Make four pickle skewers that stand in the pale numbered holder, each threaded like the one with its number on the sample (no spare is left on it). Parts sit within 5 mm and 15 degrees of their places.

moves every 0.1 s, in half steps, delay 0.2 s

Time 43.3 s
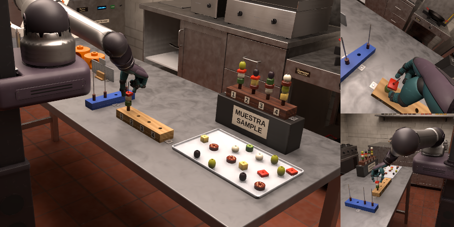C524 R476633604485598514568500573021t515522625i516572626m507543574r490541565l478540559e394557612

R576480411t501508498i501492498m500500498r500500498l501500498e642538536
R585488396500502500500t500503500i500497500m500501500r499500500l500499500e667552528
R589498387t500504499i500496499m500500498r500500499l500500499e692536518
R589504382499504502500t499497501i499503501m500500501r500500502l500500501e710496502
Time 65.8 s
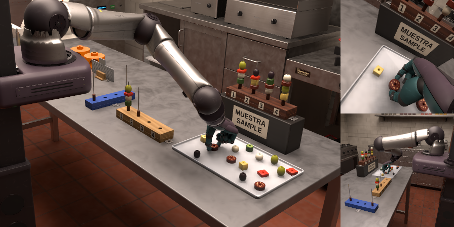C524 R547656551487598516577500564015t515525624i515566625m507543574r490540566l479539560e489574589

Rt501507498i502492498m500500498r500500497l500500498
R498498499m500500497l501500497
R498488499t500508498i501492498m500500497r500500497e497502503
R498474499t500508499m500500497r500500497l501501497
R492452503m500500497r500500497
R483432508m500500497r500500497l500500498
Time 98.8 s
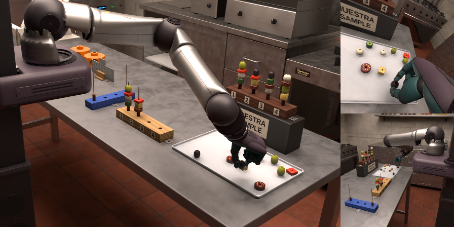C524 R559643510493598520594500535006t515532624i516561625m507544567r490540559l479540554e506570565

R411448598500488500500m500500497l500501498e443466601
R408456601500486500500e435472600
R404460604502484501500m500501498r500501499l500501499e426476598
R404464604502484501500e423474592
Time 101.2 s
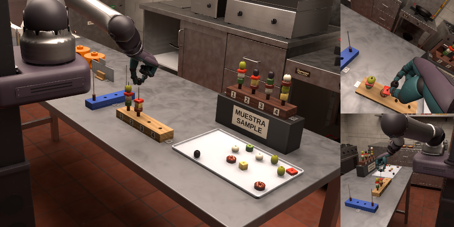C524 R485619594486598516576500565006t515532624i516561625m507545563r490543556l478542551e406542614

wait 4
R502500496
hold
hold
R500500496
hold
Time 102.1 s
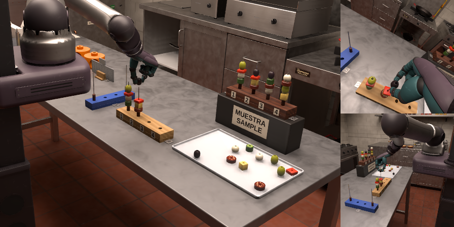C524 R485619594486598516576500565006t515532624i516561625m507545563r490543556l478542551e406542614

hold
R500502496
R500504496
R502508496
R502512496
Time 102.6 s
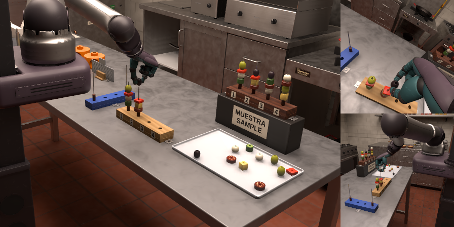C524 R485619594486598516576500565006t515532624i516561625m507545563r490543556l478542551e407542614

R501518498
R499522497
R499532497
R499542497
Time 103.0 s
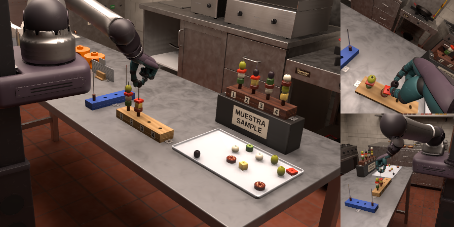C524 R485622594486598516576500565006t515532624i516561625m507545563r490543556l478542551e408544615

R500548496
R500546496e501542507
R499536497e498536504
R499526497e497526503
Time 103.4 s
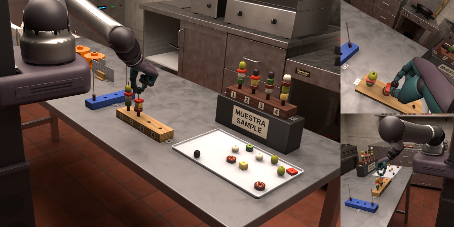C524 R485629593486598516576500565006t515532624i516561625m507545563r490543556l478542551e409549616

Re499510502
hold
hold
hold
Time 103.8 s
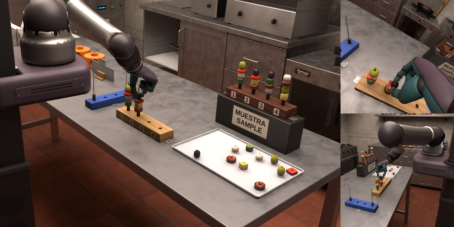C524 R485632594486598516576500565006t515532624i516561625m507545563r490543556l478542551e410552616

hold
Rt501504499i501497499
R499496497t500499500i500499500
R499488497t500498500i500502500
R499476497t500496500i500504500
R500452500t500496500i500505500
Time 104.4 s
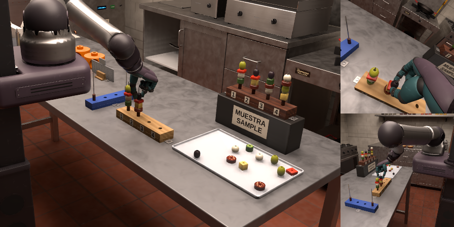C524 R485632593486598516576500565008t515530624i516562625m507545563r490543556l478542551e410552616

R499432506t500499500i500501500m500500501r500500501l500500501
R495424520t500501500i499500500m500499505r500500503l501498503
R491428538m500498507r500499504l500499503
R487446562504500502500m500498505r500498507l501498505e430448470
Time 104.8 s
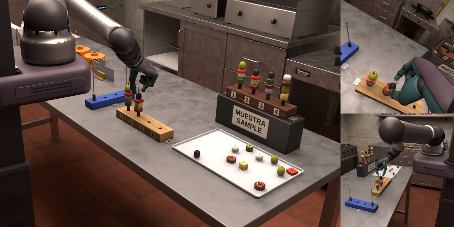C524 R485624594486598516576500565013t515527624i516565625m507545563r490542556l478542551e407544615

R484468583505500504500m500498504r500500504l500500503e430464470
R482496602506500505500m500500502r500501503l500500503
R479522613509500509500m500500502r500500502l500500502
R476542619512500508500m500500502r500500502
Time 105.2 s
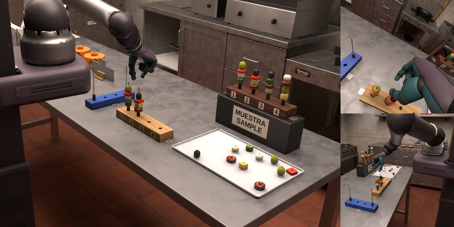C524 R483617605485597518576500565010t515529624i515565625m507542570r490541563l478540556e397537610

R476556619512500508500m499500502l501500501
R478568615512500508500r500499501l501500501e486536502
R479576609511500509500m500501501r500499501e492548507
R479582598509502509500m500501501
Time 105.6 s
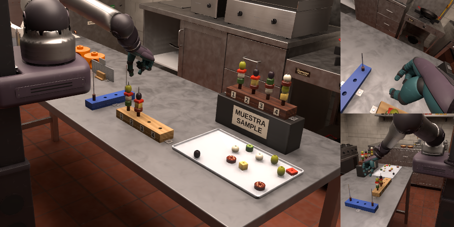C524 R480623624481595523576500565010t515529624i515565625m506542572r490542565l478540558e393540609

R480582588508502506500m500501501l500499501
R480574572m500501501r500500501
R481562555504500502500m500501501
R485546537
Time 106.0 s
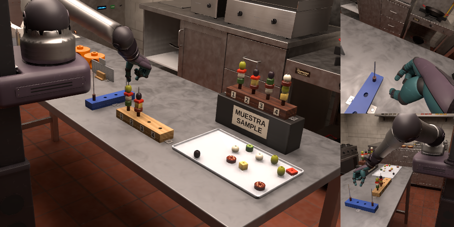C524 R476636640476593527576500565010t515529624i515565625m506543573r490540566l479539559e392548610

R490530522
R493518510
hold
hold
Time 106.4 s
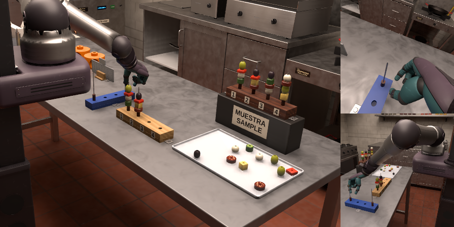C524 R474643647476593528576500565011t515529624i515565625m506543574r490540566l478539560e392552611

hold
hold
R495504502
R490510507
R485516513
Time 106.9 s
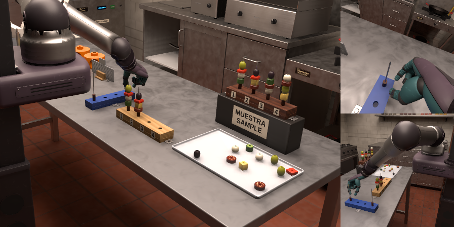C524 R474644648476593528576500565011t515529624i515565625m506543574r490540566l478539560e392552611

R484518517
R483516518
R484510515t499504500i500496500
R488506512
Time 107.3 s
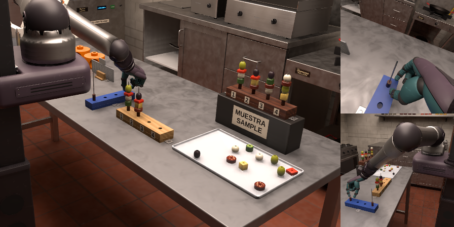C524 R471647650476593528576500565011t515529624i515565625m506543574r490540566l478539560e391553610

R492502507t500504500i501495500
R494500504t500504500i500495500
Rt500504500i500495500
Rt500504500i500495500
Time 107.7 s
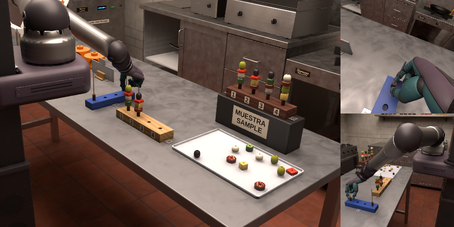C524 R470648652476593528576500565003t515533624i516560625m506544574r490540566l478539560e390554610

Rt500501499i500498499
Rt501505498i501494498m500500498r500500498l501501498
Rt501507497i501493497m500500497r500500497
R501490498t501508498m500500497l501500497
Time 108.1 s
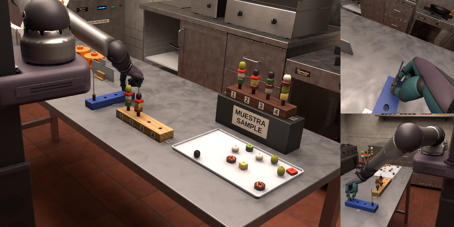C524 R470648652476593528576500565001t515534624i516558625m506544574r490540566l479539559e390553610

R502478496i501493498m500500497r500500497l501500497
R502462496m500500497r500500497
R501450494m500500497r500500497l500500498
R502434486m500500497r500500497l500500498
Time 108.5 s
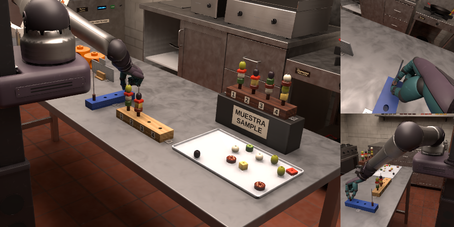C524 R470646652476593528576500565000t515535624i516557625m506544570r490540562l479539556e390551609

R508422473m500500497l500500498e496444489
R515408452m500500497r500501497l500501498
R521398435
R528392420m500500497l500501498
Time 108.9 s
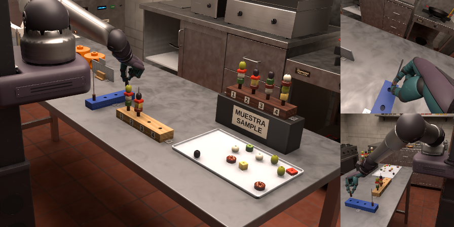C524 R471634649476593528576500565001t515535624i516557625m507544566r490540559l479540553e389542608

R531394409
R536404398t501508498i501492497m500501498r500501499l500501499e527432490
R538416388e537444495
R542436379e554460507
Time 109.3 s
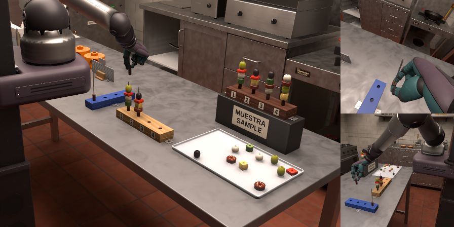C524 R476618636477593528576499564001t515535624i516557625m507544563r490541557l478541551e391530606

R543458372r499501499e571476517
R546484367e594496530
R546506367e617518538
R547530370e638536544
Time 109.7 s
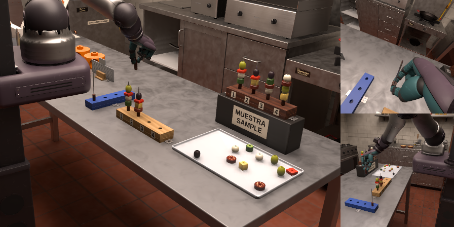C524 R482610616476593528576500564001t515535624i516557625m507545563r490542556l478542551e401525608

R544552375e655556540
R540574384e660576534
R534590397e657590521
R529600412e643598510
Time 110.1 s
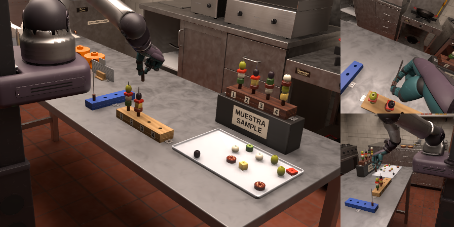C524 R490617597476593528576500565001t515535624i516557625m507545563r489543556l478542551e425533614

R522604429e622602499
R516596446e593590494
R509584462e566576491
R506562477e540552494
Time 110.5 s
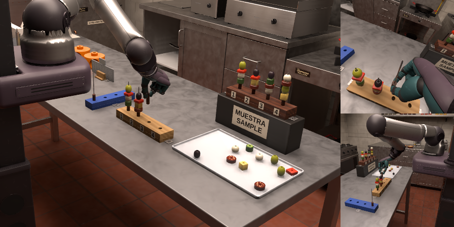C524 R494633585476593528576500565001t515535624i516557625m507545563r489543556l478542551e445548616

R502544486e522540495
R502524492
hold
hold
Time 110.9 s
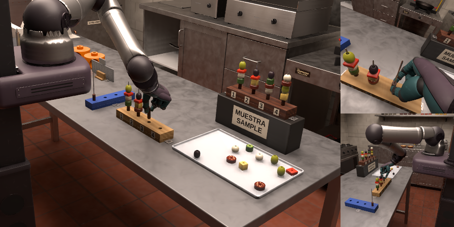C524 R495641582476593528576500565001t515535624i516557625m507545563r489543556l478542551e450555615

hold
hold
R502502496505500504500
R504504495509500509500
R504508495
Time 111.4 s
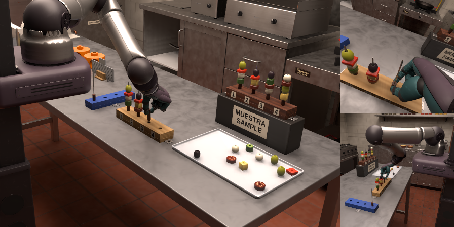C524 R495642582476593529576500565001t515535624i516557625m507545563r489543556l478542551e451556615

R502510496
R499514497
R499516497
R499520497
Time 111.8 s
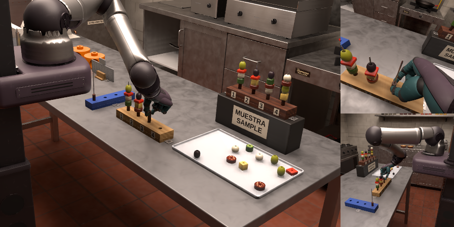C524 R495643582473591532576500565001t515535624i516557625m507545563r489543556l478542551e455558613

R499522497
R499520497
R500516496
hold
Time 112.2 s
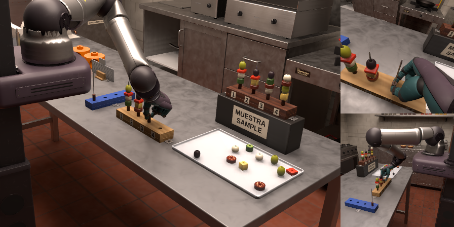C524 R495647582473591532576500565001t515535624i516557625m507545563r489543556l478542551e456560613

R501504498
hold
hold
hold
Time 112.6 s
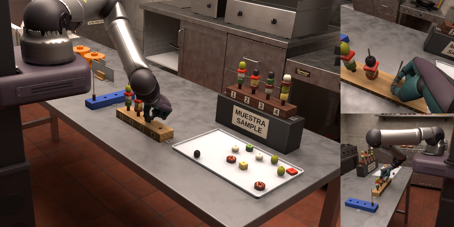C524 R495648582473591532576500565001t515535624i516557625m507545563r489543556l478542551e456560613

R499498497t501504499i501497499
R500496496t500501500i500501500e511488496
R505492489t500498500i500502500e523478493
R516486479t500496500i499504500e540476485
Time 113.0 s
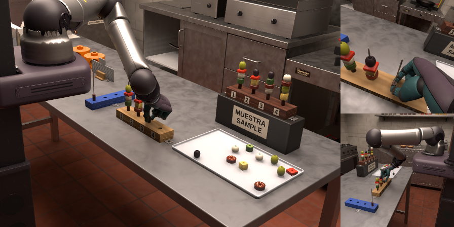C524 R495648582473591532576500565002t515535624i516558625m507545563r489543556l478542551e457560613

R537476462t500495500i499504500
R559466448t500495500i499505500m500499503r500499502l500499501
R587464439498500499500t500492500i500509500m500498504r501497503l501497503
R613466435495500496500m500499507r500498506l501498505e580506455
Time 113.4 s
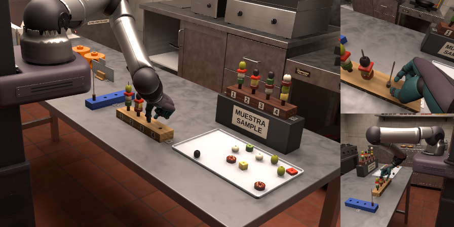C524 R500645577473591532576500565009t515530624i515563625m507545564r489542557l478541551e464557610

R628472436492500494500i500505500r500499504l501499503e576510454
R636478434489500491500m500500506r500500503l500500502e568516456
R637484435486500487500r500500502l500500502e566518453
R637488435486500487500r500500502e565516450
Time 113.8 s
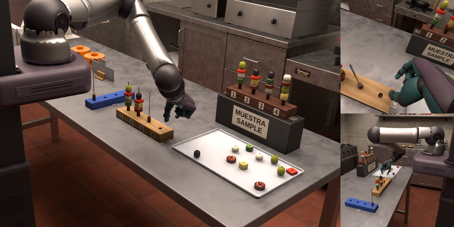C524 R519640567475592529576500565018t515524624i515570625m507543571r490540562l479539556e476558602

R637492437486500487500m499500502r500500502e561520449
R637496437486502487500r500500502l501500502e561520444
R633506440486502487500r500500502e562526436
R625516443488502488500e558526436
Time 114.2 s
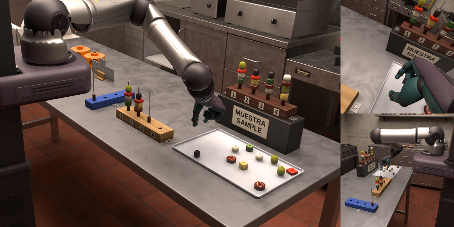C524 R542639557481596521576501565018t515523624i515570625m506543574r490540564l478539558e487561594

R608526452l500500501e554528435
R584534461496500494500e545528441
R556536475e527528460
R531532486
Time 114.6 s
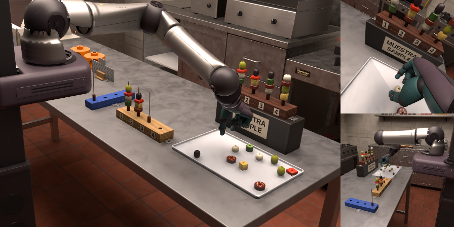C524 R560643549485598516576501565018t515523624i515570625m506543574r490540566l479539559e496565584

hold
R503512497
hold
hold
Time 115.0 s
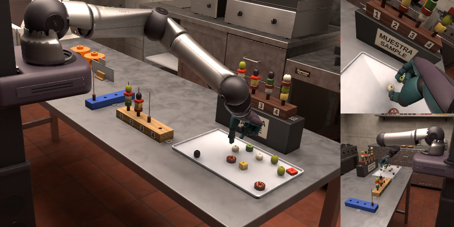C524 R564647547486598516576500565018t515523624i515570625m506543574r490540566l479539560e498568580

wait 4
R497498501
hold
hold
hold
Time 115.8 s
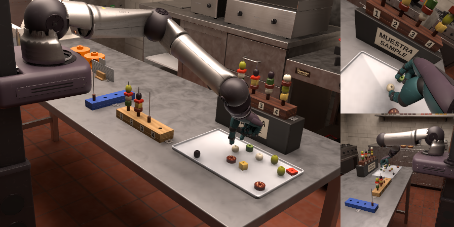C524 R564647547486598516576500565018t515523624i515570625m506543574r490540566l479539560e498568580

R497506501
R496516500
R496528500
R498534499
R499532497
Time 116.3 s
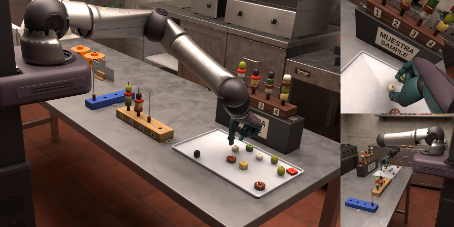C524 R564649547486598516576500565018t515523624i515570625m506543574r490540566l479539560e498569580

R499528497t500505500i500495500
R498520499
R498514499t500505500i500495500
Rt500504500i500495500
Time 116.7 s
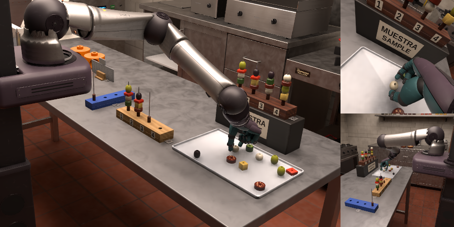C524 R564654547486598516576500565013t515527624i515567625m506543574r490540566l479539560e498571579

Rt500504500i500495500
Rt500504500i500495500
Rt500503499i500496499m500500499
Rt500507498i501492498m500500497r500501498l500501498
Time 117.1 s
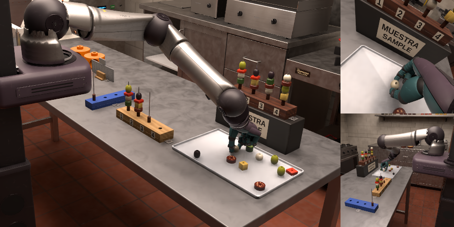C524 R564655547486598516576500565009t515530625i515564626m506543574r490540566l479539560e498572579

R498498499t500508497i501491497r500500497l501500497
R498488499t500510497i501490497m500500497r500500497l501501497e495502506
R497472501t501510498m500500497r500500497l501501497
R492450503m500500497r500500497
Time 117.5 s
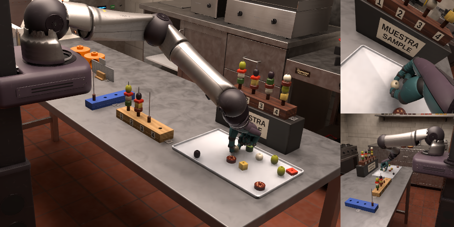C524 R564655547486598516576500565007t515530624i515562625m506543572r490540563l479539557e498572579

R481432509t502509498m500500497r500500497l500500498
R453424520m500500497r500500497l500500498e469458549
R427424535
R401428549m500500497r500501497l500501498
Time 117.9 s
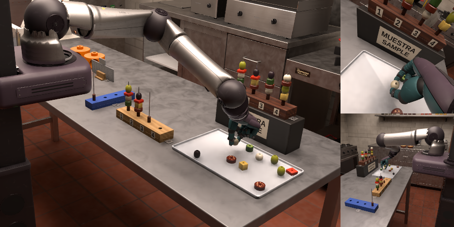C524 R561646549487598516576500564007t515530624i515562625m506544568r490540560l479540554e496567583

R384434557500500500500e419454586
R373440561m500500497l500501498e406452589
R368442563e396454582
R368444563m500501498r500501499e390450577
